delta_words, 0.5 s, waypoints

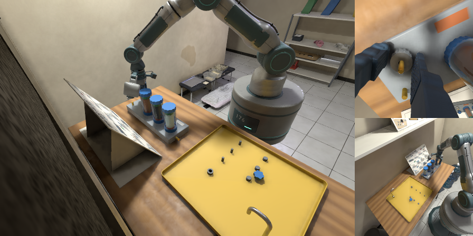R -198 511 772, 4 100 -7, 1 -7 -100, 38. Base. Camera 569, -3 64 77, 100 4 0

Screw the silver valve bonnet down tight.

R left 1 away 4 tipaway 0 close 19
